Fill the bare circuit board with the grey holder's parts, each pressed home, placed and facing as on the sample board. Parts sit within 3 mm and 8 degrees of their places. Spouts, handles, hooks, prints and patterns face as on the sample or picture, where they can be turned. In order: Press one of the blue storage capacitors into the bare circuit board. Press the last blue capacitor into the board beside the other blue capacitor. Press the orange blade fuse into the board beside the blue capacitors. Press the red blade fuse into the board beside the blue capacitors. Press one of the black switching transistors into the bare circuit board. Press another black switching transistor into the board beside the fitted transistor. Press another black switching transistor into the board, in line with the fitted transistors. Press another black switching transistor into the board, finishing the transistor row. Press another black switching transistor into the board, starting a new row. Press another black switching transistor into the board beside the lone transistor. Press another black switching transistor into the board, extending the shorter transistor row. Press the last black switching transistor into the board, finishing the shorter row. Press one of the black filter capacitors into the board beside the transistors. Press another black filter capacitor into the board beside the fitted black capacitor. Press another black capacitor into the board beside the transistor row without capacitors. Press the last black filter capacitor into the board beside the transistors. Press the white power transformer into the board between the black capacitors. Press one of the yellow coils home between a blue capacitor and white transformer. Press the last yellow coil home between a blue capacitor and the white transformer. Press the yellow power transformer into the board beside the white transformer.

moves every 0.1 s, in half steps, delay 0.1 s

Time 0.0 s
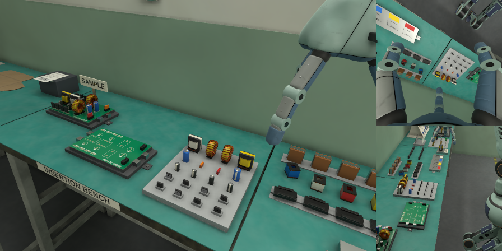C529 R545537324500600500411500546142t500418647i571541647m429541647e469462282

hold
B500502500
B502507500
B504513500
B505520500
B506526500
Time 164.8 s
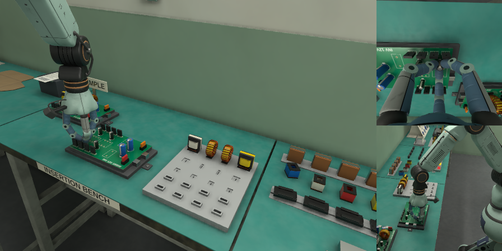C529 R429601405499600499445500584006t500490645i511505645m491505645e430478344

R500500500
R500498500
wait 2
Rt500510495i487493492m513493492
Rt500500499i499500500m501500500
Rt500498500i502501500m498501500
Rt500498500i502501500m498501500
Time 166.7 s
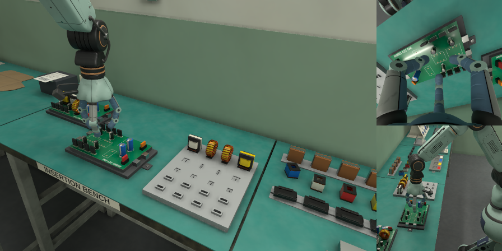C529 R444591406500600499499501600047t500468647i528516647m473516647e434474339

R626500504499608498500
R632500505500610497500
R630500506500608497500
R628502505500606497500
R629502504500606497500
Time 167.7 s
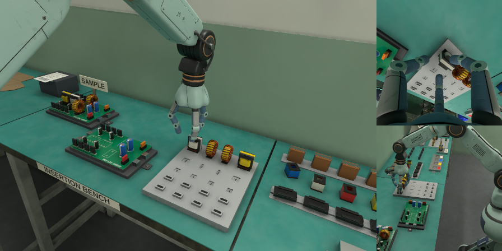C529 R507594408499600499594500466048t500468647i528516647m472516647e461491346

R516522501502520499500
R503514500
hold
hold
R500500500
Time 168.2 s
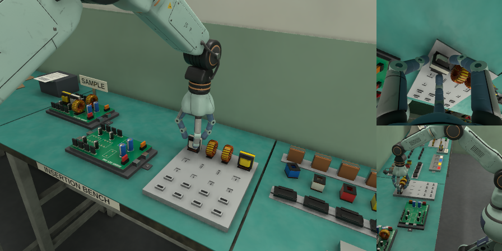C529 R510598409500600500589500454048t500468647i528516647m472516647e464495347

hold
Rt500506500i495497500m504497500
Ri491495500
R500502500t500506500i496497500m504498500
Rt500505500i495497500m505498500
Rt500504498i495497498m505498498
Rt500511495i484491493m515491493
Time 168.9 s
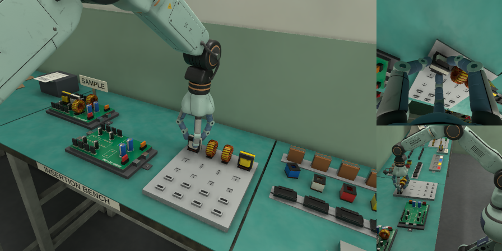C529 R510598409500600500589500454037t500475647i523513647m476514647e464495347

Rt500518491i475486486m524486487
Rt500521490i473485484m526485485
hold
Rt500519491
hold
Ri474486484
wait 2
R500486500
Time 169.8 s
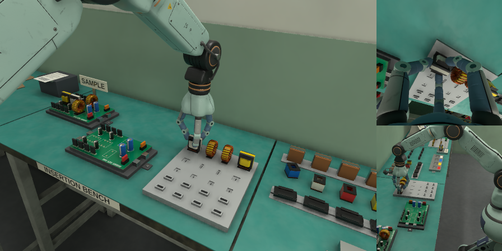C529 R510599409500600500589500454032t500477646i520511646m477512646e464495347

R497470500
R487444500500502500500
R470426500500504500500
R443434498499504498500
R415454497499504498500i474487484m526487485
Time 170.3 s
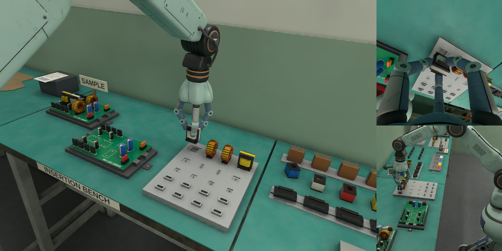C529 R507588409500600500588500453032t500477646i520511646m477512646e461489344

R390478498
R375494498
R369500497498498501500
R368500498498496501500
R368498498500494500500
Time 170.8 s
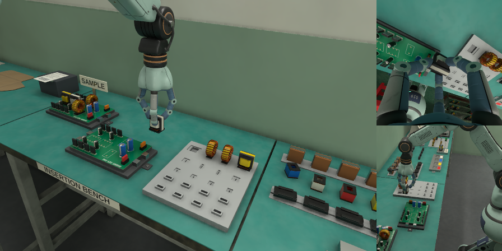C529 R478582408501600500588499452032t500477646i520511646m477512646e446477339

R372502497500494500500
R390516498
R416530499498502501500
R444542500m527488485
R464544500
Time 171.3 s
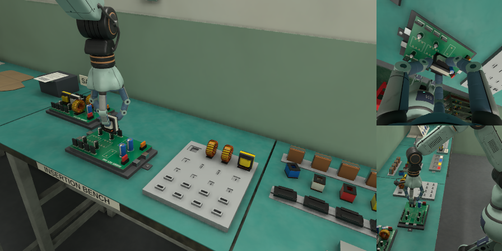C529 R447585407502600499589498454032t500477646i520511646m477512646e435473337

R484534499
R497520500
R502510499
hold
R500500500
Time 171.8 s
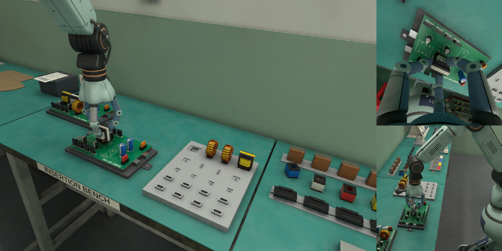C529 R442593407501600499589498454032t500477645i520511646m478512646e434476341

hold
Ri473488484
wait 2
R500502500
R500504500500498500500
R500504500
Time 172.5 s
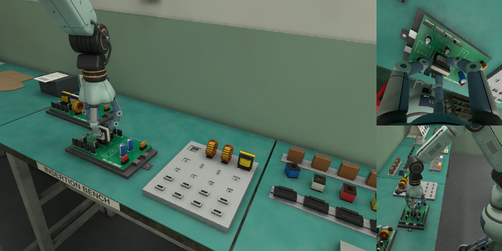C529 R442594407501600499589498454032t500478645i520512646m477512646e434476341

R500504500
R500504500
R500506500
hold
hold
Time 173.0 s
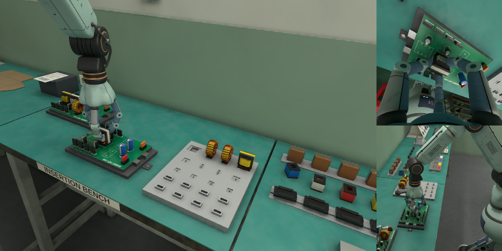C529 R442595407501600499589498454032t500478645i520512646m477512646e434477342

hold
R500504500t500525487i465483476m535484477
R500508500t500527485i464482473m537483474
R500510500i463482473m537482474
R502514499
R500518497
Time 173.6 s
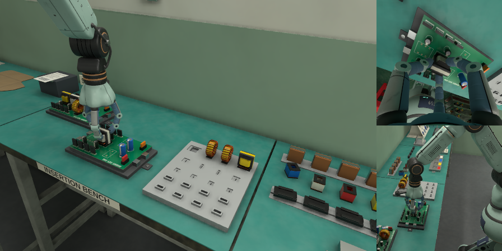C529 R442596407501600499589498454031t500479645i520512646m478513645e434477342

R500522497
R500526497t500526485i465479474m535480476
R500528497
hold
hold
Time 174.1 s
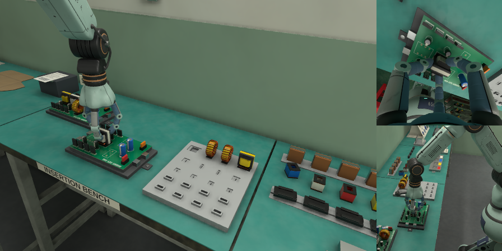C529 R442596407502600500589499454030t500479644i520512645m478512645e434477343

R500522497
R500516497
R500510497
R500504497
R502500499
R502498499
R502496499
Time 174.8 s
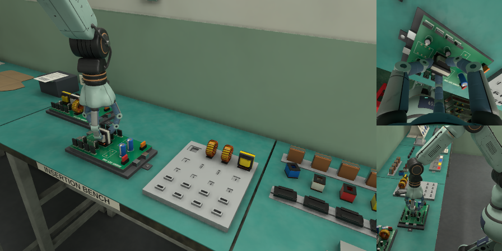C529 R442596407501600499589498454030t500479644i520511645m478512645e434477342

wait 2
R500500500t500514494i480489490m520489491
Rt500501500i499500500m501500500
Rt500498500i502501500m499501500
R500502500t500496500i503502500m497502500
Rt500496499i503502499m497502499
Rt500497500i502501500
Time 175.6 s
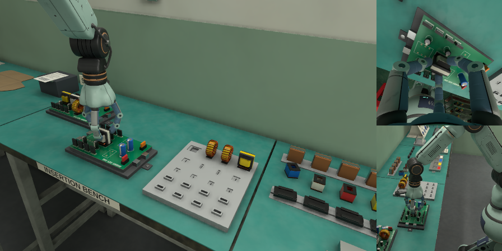C529 R442596407501600499589498454037t500475645i523513646m475513646e434477342

Rt500498500i503502500m499501500
R500498500t500498501
R500488500t500497501m500501501
R503472498i501501501
R513450497t500498501
R532434498
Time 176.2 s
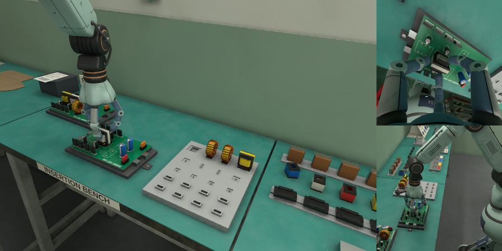C529 R442593407501600499589498454045t500471646i526515646m473515646e434476341

R560444497
R588462493
R612482492500502500500
R624496491500506500500
R630502489500506500500
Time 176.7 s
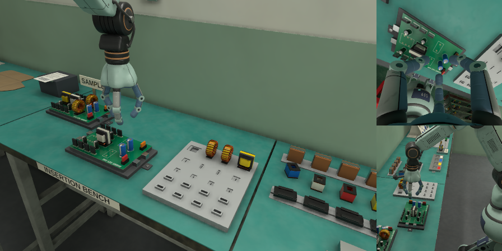C529 R461581406501600499589499454046t500469646i527516647m473515646e439473335

R633502489500504500500
R631500490500504500500
R631504490
R630516491502502499500
R625532489
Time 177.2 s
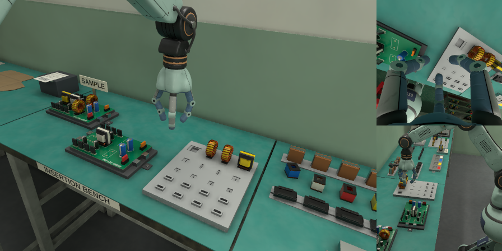C529 R497581403499600499587500450046t500469646i527516647m473515646e454481339

R607550491500496497500
R584560494500494497500
R555558496500494500500
R532546498500496500500
R513530500
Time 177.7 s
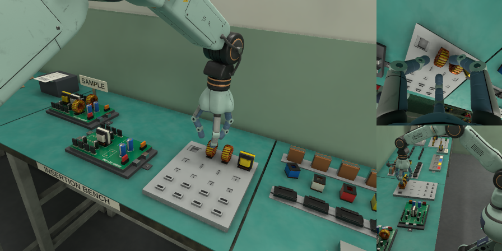C529 R523594401499600500588501453046t500469646i527516647m473515646e469495343

R503516500
R500506500
hold
hold
R498500501
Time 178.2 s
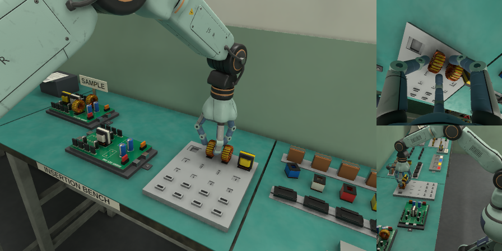C529 R525598401500600500588500453046t500469646i527516647m473515646e471498344

Rt500507500i493496500m506497500
R500502500t500512500i489493500m510495500
R500502500t500512500m510495500
R500502500t500501499i497498498m502499499
Rt500508495i489493493m510493494
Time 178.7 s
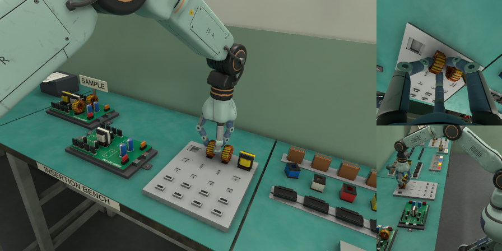C529 R524598401500600500588500453029t500477648i519512648m481512647e471498344

Rt500516490i480487486m518488488
Rt500520490i479486486m520486487
R500496500t500522490i484486490m516487490
R500486500t500523489i491487493m510487493
R497472500t500521490i487487490m513488491
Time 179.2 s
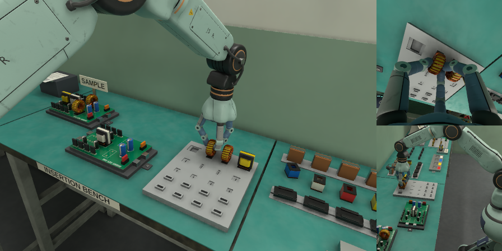C529 R524598401500600500588500453016t500477646i508510642m491510642e471498345

R486446501
R470424503500502500500
R442410507500504500500
R415412507501506502500
R392432510
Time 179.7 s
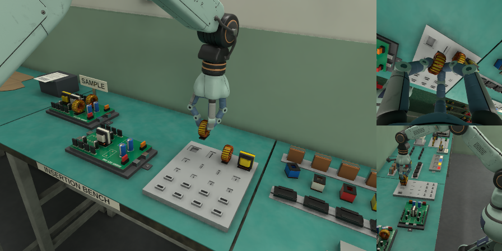C529 R515580402500600500587500452015t500478646i507510641m493510641e464489341

R380458511500498503500m510488491
R375482511500496503500
R371498513500496503500
R373518512500496503500
R376538512501496504500
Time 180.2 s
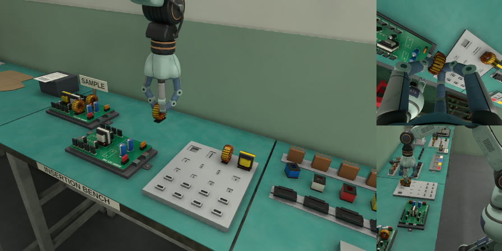C529 R482573405499600501588501453015t500478646i507510641m493510641e448475335

R397558511i489486490m510487491
R422570507
R448566505500502503500
R470548503501502502500
R486534501
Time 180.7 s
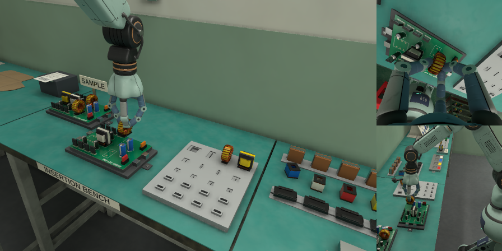C529 R460589407497600501588503453015t500478646i507510641m493510641e441476338

R497518500
R502510499i489485490m509486491
hold
R500502500
hold
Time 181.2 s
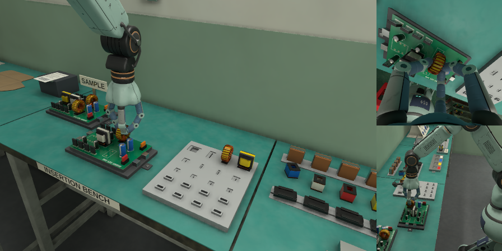C529 R459593407497600501588503453015t500477646i506510641m493510641e441477340

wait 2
R500502500500498500500
R500508503500496500500i490484490
R500508503500496500500
R500506500
R500504500
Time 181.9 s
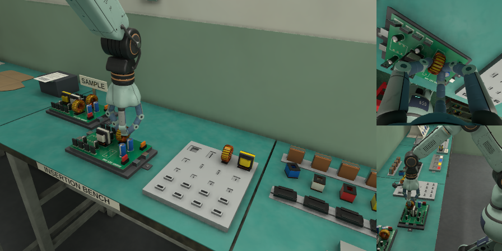C529 R459595407497600501589503455015t500477646i506510641m493509641e441478341

R500504500
R500502500m508485492
hold
hold
R500504500t500525487i487482487m512484488
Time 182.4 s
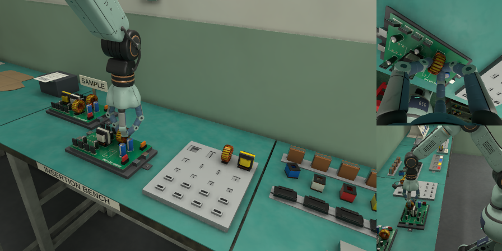C529 R459595407497600501589503455015t500477646i506509641m492509641e441478342

R500508500t500530482i481479481m518481482
R499512498t500531482i481478480m519480482
R499514498m519480482
R499518498m518480482
R499522498
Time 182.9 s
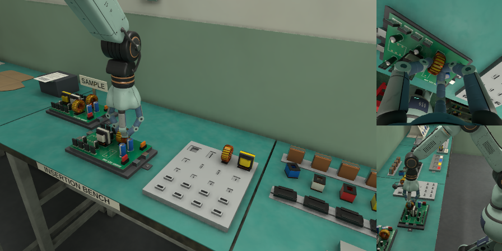C529 R459596407497600502589503455014t500478646i505509641m493509641e441478342

R499526498i480482480m520483481
R499528498
hold
hold
R500526497t500529484i480480481m520481482
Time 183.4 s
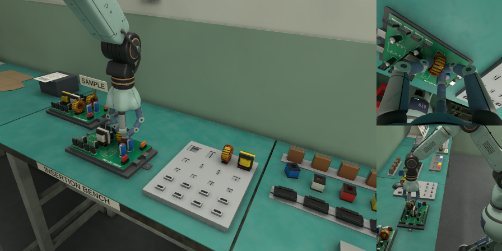C529 R459597407497600502589504455014t500479645i505511640m494511640e442479342

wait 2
R500522497
R500518497
R500512497
R502506499
R502502499
R502500499
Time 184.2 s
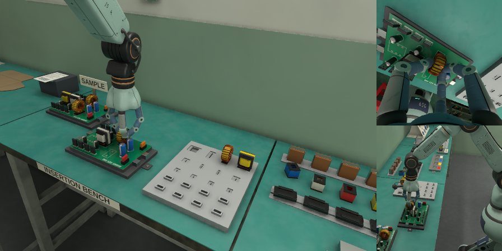C529 R458597407496600502589504455014t500479645i505511641m494511640e442479342

hold
hold
Rt500515493i489489491m511490492
R502502499t500500499i499500500m501500500
Rt500498500i502501500m498501500
Rt500497500i503502500m497502500
R500504500
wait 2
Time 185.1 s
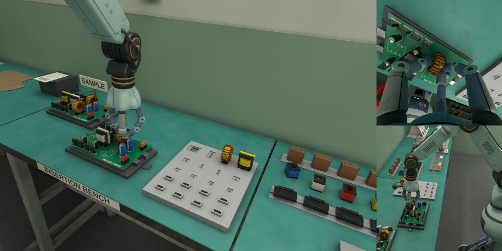C529 R459597407497600501589503455021t500475645i507512641m491512641e442479342

hold
R500490500t500496501i509502503m492502503
R502474499t500495501i513502504m488502504
R512450499t500497501i513502504m488502504
R526434495i509501503m491501503
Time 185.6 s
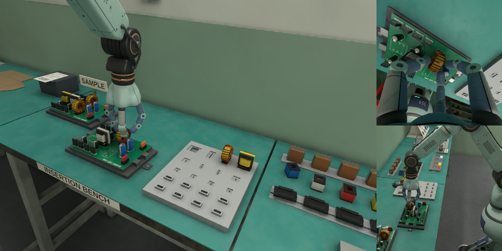C529 R459593407497600501589503455033t500471646i517514644m483514644e441478341

R553442490i506500502
R579462488499500498500m497500501
R600482486499502498500
R615494482499506498500m498500500
R622500482499506498500
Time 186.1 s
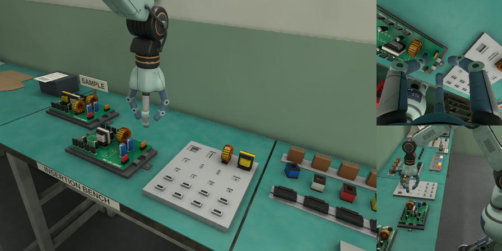C529 R479582404497600501589503454041t500471646i524514647m476514646e445475336

R622502482499504498500
R621502480499504498500
R621504480500504497500
R624514481499502496500
R618528483
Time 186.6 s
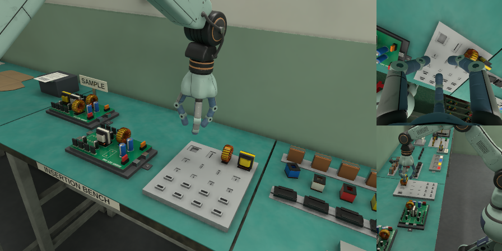C529 R512582399498600501587502451042t500471646i524514647m475514646e460483338

R600548486500498497500
R577560489500494497500
R551554491
R531544494500496497500
R514530499
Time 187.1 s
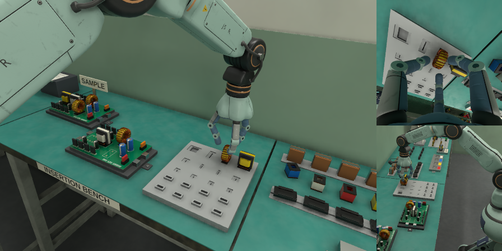C529 R534595396499600500588500453042t500471646i524514647m475514646e475498341

R504516499
R500506500
hold
hold
hold
R500502500t500511500i491495500m509495500
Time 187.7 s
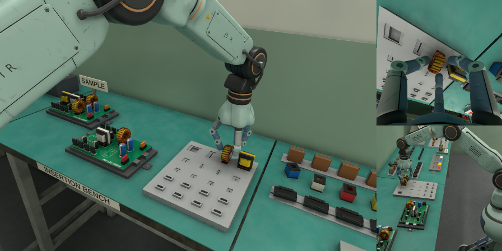C529 R535598396500600500589500454042t500471646i524514647m475514646e476500342

R500504500
Rt500509500i495497499m509495500
Rt500501500m500499500
Rt500509496i489492494m509494495
Rt500517491i479487488m518488488
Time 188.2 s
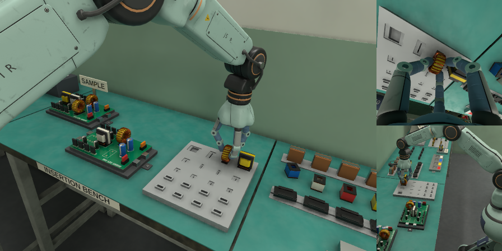C529 R535598396500600500589500454029t500477647i519512647m481512647e476500342

Rt500523488i475484484m524484484
Rt500523488i481484487m518485487
Ri490485491m511486491
Rt500522489i493484493m508485493
hold
Ri494483493m507484493
hold
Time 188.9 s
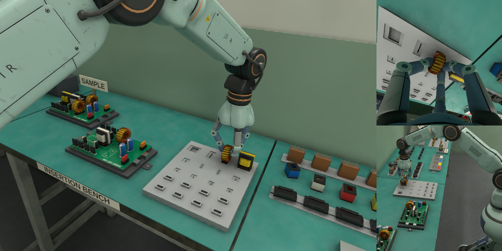C529 R535599396500600500589500454015t500478647i507510643m492510642e476501342

R500498500t500523488m506484493
R500488500i495483493m505484493
R497470500
R489442499500502500500t500524487i497482493m504483493
R474424499500504500500
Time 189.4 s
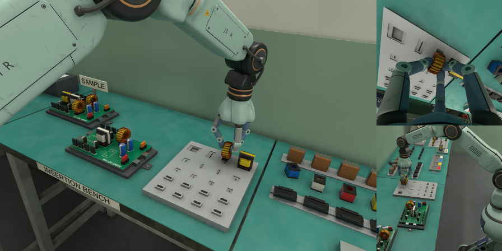C529 R535594396500600500589500454015t500477647i507509643m492509642e476499342

R449434499500506500500i498482494m503483494
R426454499500506503500
R406476499500504503500t500525487i499482495m501483495
R395492498
R385498498t500523489i485488488m514489489
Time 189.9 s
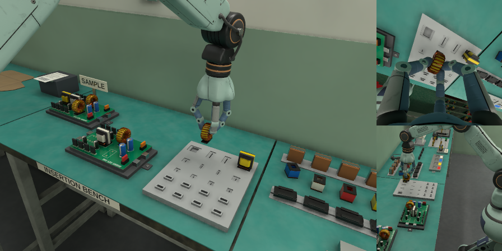C529 R516582395500600501587501450015t500476647i508508643m491508643e464485337

R385500498501500502500
R386500496
R388498498500498503500i488486489
R388498498500496503500
R386500496500496503500m512487490
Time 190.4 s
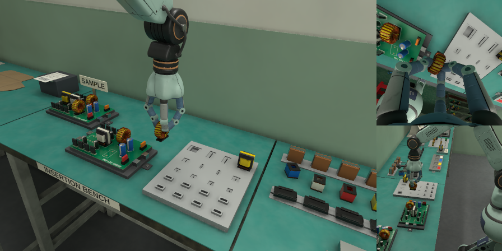C529 R485581394499600501587501451014t500477646i506509642m493509642e449474332

R386500496500494503500
R390502498502494503500
R406516499
R426532499
R452542499500500503500i489485489m511487490
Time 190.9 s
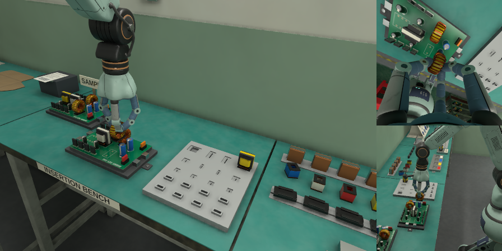C529 R457584393498600502589502454014t500477646i506509642m493509642e438468327

R472544499
R487534500
R496520498
R500508500
R500504500
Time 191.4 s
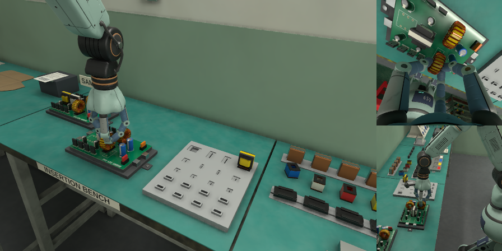C529 R451593393497600502589503454014t500477646i506509642m493509642e437470331

Rt500523489i490484490m511486491
hold
hold
R501504502500498500500
R501508502
R500508500500498500500
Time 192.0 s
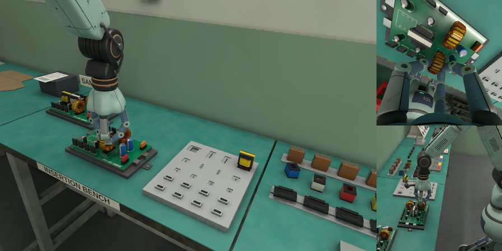C529 R451593393497600502589503455014t500477647i506509642m493509642e437471332

R500506500
R500504500
R500504500
hold
Ri491483490m510485491
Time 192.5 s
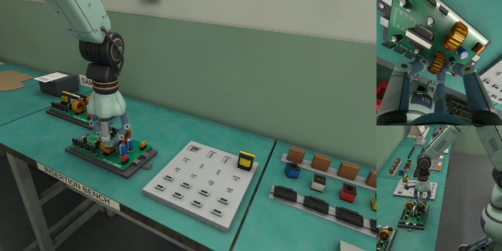C529 R451595394497600502590503456014t500477647i506509642m493509642e438471333

R500500500
hold
Rt500528485i487481486m513483487
R500504500t500533480i481478480m519480481
R500508500i480478479m520480480
R499512498t500534479
R499514498t500533480
